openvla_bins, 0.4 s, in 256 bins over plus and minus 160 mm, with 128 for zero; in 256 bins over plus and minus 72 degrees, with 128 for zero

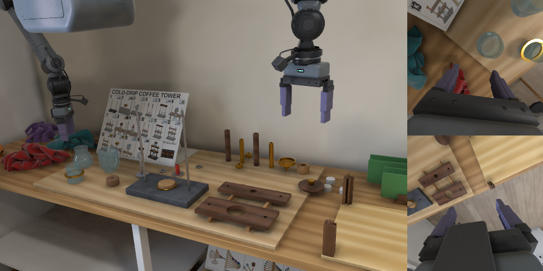R 244 -53 914, 7 94 33, 72 18 -67, 94. L -553 -3 1552, 7 94 33, 1 33 -94, 72. Base. Camera 611, -7 -94 -33

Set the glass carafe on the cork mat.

128 128 128 128 128 128 255 144 130 118 128 128 128 195 128 128 128
